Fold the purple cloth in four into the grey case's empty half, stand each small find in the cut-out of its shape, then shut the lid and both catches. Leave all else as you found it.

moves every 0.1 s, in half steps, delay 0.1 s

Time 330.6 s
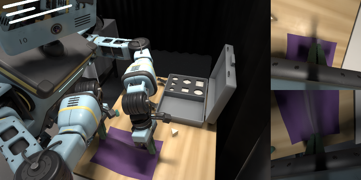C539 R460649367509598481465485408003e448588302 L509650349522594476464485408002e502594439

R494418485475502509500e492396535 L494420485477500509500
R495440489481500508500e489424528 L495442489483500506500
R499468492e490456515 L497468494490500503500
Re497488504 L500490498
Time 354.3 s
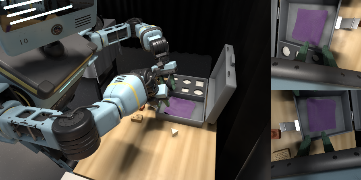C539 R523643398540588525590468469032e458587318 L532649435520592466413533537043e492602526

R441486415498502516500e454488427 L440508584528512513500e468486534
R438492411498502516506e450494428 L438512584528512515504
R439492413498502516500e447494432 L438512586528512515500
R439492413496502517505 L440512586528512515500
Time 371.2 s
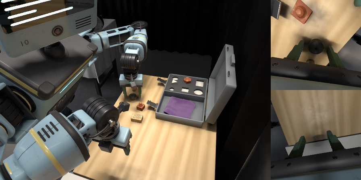C539 R479635339506598519594500466061e417587280 L488664437499600500400499508065e501605513

L500500500500500498471
hold
hold
hold
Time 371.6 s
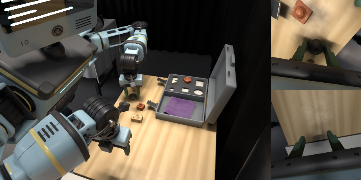C539 R479635339506598519594501466061e417587280 L488664437500600500400500508041e501605513

L500496500
L500470500
L500442500
L506418499500496500500e497452504
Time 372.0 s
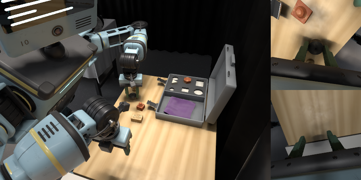C539 R479635339506598519594501466061e417587280 L488660437500600500400500508041e501602513

L518412500500490502500
L554442499500486502500
L586480497500484500500
L604498497500482500500
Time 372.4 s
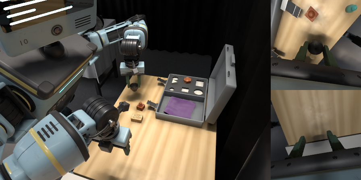C539 R479635339506598519594500466061e417587280 L496646437499600500400499500041e500596514

L606502497500482498500e506502487
L606502497500482498500e508500485
L606502497500482498500e511502478
L606502497500482498500e514502470
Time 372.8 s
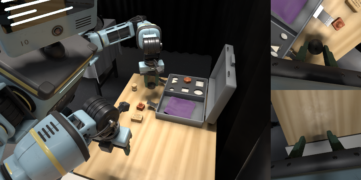C539 R479635339506598519594500466061e417587280 L518646437499600500401499486041e502597510

L606502497500482498500e516502466
L606502497500484498500e517500460
L606504497500484498500e518500453
L606502497500482498500e519498445
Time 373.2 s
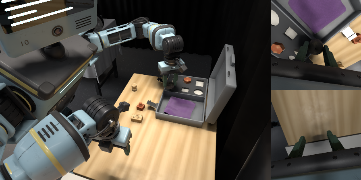C539 R479635339506598519594500466061e417587280 L541646436499600500403499474041e505597502

L606504497500482498500e520502437
L602502495500484498500e519498427
L594502496500484498500
L574500497500488498500
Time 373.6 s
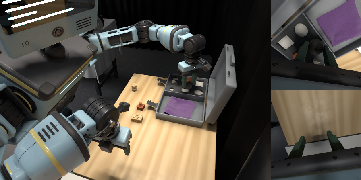C539 R479635339506598519594500466061e417586280 L563646435499600500408499462041e509596487

L550506500502492498500
L526502499
hold
hold
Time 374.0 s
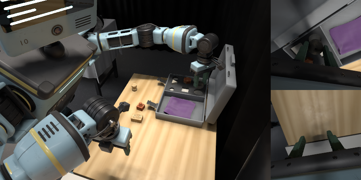C539 R479635339506598519594501466061e417586280 L572647435500600500410500457041e510597480

hold
L502518498
L504534498
L504534499
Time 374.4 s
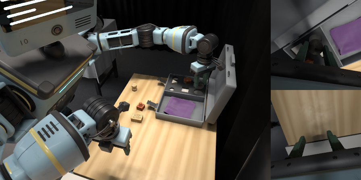C539 R479635339506598519594500466061e417586280 L572650435500600500410500457041e510599479

L502524500
L500518500
L500516498
L500516500
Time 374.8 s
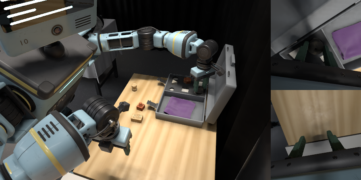C539 R479635339506598519594500466061e417586280 L573655435500600500410500457041e510601479

L500516500
L500510500
hold
hold
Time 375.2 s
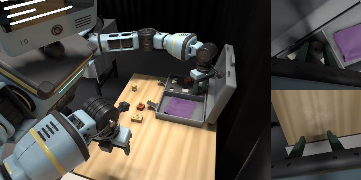C539 R479635339506598519594501466061e417586280 L573658435500600500410500457041e510602479

L500500500500500500515
L500500500500500500507
hold
hold
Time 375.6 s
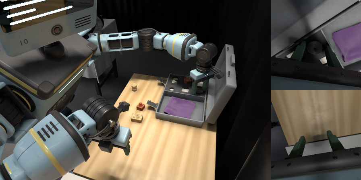C539 R479635339506598519594500466061e417586280 L572657435500600500410500457048e510602479

L502496500
L496472501
L486448504
L459454511e493476553
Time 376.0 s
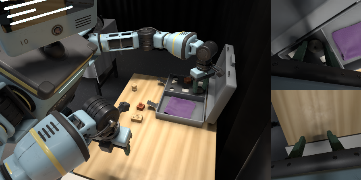C539 R479635339506598519594501466061e417586280 L572652435500600500410500457048e510600481

L430476519e488480580
L412492523
L404498524
L396506525
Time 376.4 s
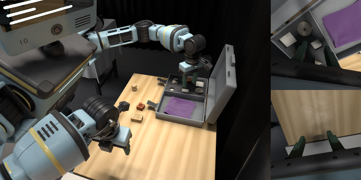C539 R479635339506598519594501466061e417586280 L554649439501600500410501457048e506598499

L396504525500500502503
L396504525e472498564
L396504525e469496560
L396504525
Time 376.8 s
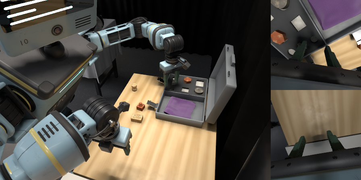C539 R479635339506598519594501466061e417587280 L532649445501600500410501457051e500598514

L398502525
L399506527
L397506527
L396508525e469498538
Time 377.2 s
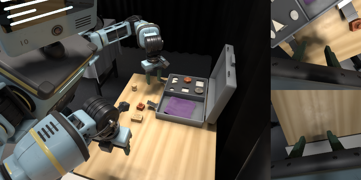C539 R479635339506598519594501466061e417587280 L511650450501600500410501457051e493600525

L398510523
L412510521
L430512517502500502500
L457508510
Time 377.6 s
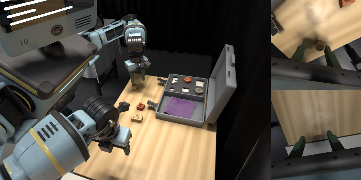C539 R479635339506598519594501466061e417587280 L492652455501600500410501457051e488600532

L482504504
hold
hold
L500520500
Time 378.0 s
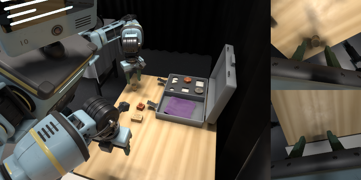C539 R479635339506598519594501466061e417587280 L490652456500600500410500457051e487600532

L500540500
L500548502
L502542502
L500524500
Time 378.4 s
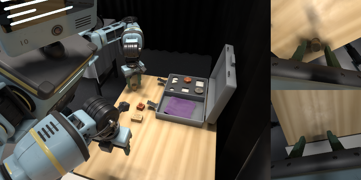C539 R479635339506598519594501466061e417587280 L490661456500600501410500457051e487604532

L500508500
hold
L500500500500500500473
hold
hold
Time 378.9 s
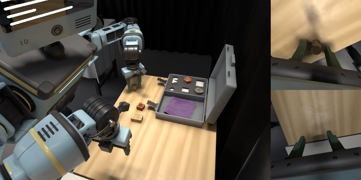C539 R479635339506598519594500466061e417587280 L490662456500600500410500457042e487604532

hold
hold
hold
L500496500500500500495
L500472500
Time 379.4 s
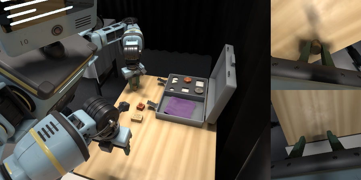C539 R479635339506598519594501466061e417587280 L490662456500600500410500457029e487604532

L500444500e499472504
L502422500
L512414502
L545440508
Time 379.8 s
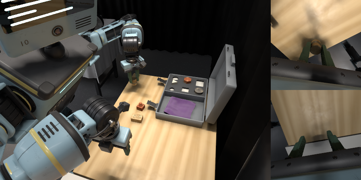C539 R479635339506598519594500466061e417587280 L491647456500600500410500457029e487598532

L578476514
L597498518
L601502519e506502497
L601504519e509498493
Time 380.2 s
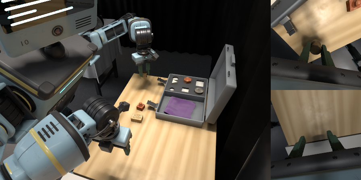C539 R479635339506598519594500466061e417587280 L510644459499600501410499457029e487598532

L601502519498500498500
L599504518
L601504517
L599504518
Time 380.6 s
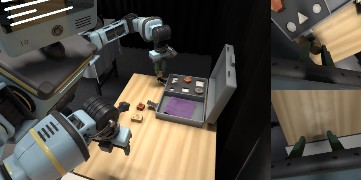C539 R479635339506598519594500466061e417587280 L531644463499600500410499457029e491599528

L595504518
L574504515e523494471
L550502510
L525500503
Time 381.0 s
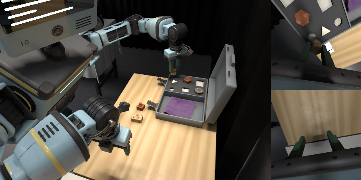C539 R479635339506598519594501466061e417587280 L547645466499600500410499457029e495598522

L508502501
hold
hold
L500518500
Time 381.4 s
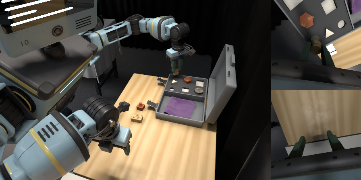C539 R479635339506598519594500466061e417587280 L548645466500600500410500457029e496598522

L502534500
L502534500
L502524500
L500518500
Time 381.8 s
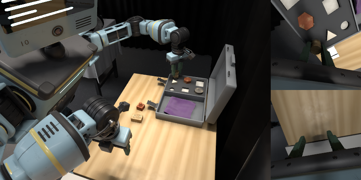C539 R479635339506598519594501466061e417587280 L549652466500600500410500457029e496601522

L500516500
L500516500
L500516500
L500512500
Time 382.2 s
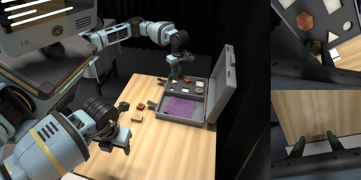C539 R479635339506598519594500466061e417587280 L548655467500600500410500457029e496602522

hold
hold
L500502500500500500515
L500502500500500500507
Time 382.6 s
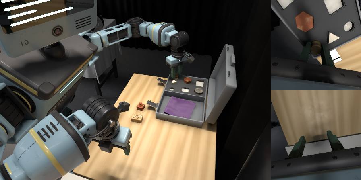C539 R479635339506598519594501466061e417587280 L549656467500600500410500457037e496602522

hold
hold
L500482498
L498454498
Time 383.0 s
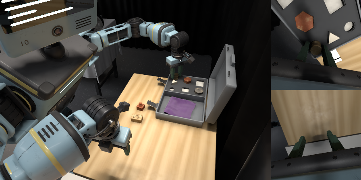C539 R479635339506598519594501466061e417587280 L548655467500600500410500457036e496602522

L480442484e496474502
L449456464
L427476447500500500503
L418492438
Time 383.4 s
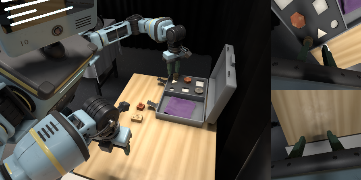C539 R479635339506598519594501466061e417587280 L539645460501600500410500457039e495598522

L413500436
L411504435500500502500e512496482
L413504434e517488472
L413504434
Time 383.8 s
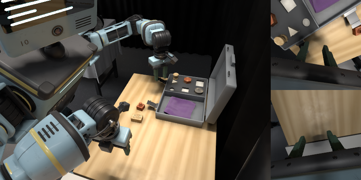C539 R479635339506598519594501466061e417587280 L520645446500600500410500457039e497597519

L413504436500500502503
L413504436
L413502434
L413504434500500500500e528484436
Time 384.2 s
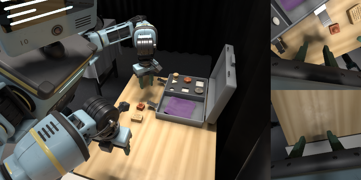C539 R479635339506598519594501466061e417587280 L502646432500600500410500457042e503596509

L413504434
L413504436
L413510436500502500503
L416520438
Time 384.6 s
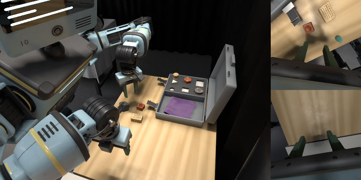C539 R479635339506598519594501466061e417587280 L483647418501600500409501458045e508593490

L424524443
L440524455
L462518471
L484510488
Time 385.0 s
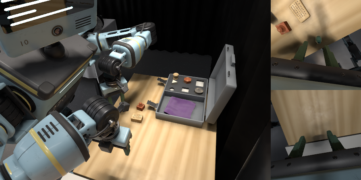C539 R479635339506598519594501466061e417587280 L470652409501600501409501458045e510594474

hold
hold
hold
L500516500e500502500
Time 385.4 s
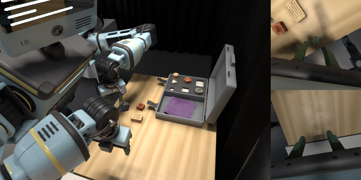C539 R479635339506598519594501466061e417587280 L469652408500600500409500458045e510595473

L502534500
L502542500
L502540500
L502536500
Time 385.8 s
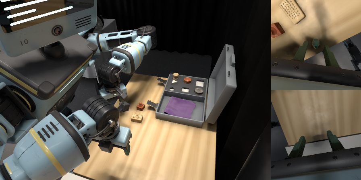C539 R479635339506598519594501466061e417587280 L469660408500600500409500458045e510599473

L502530500
L500518500
hold
hold
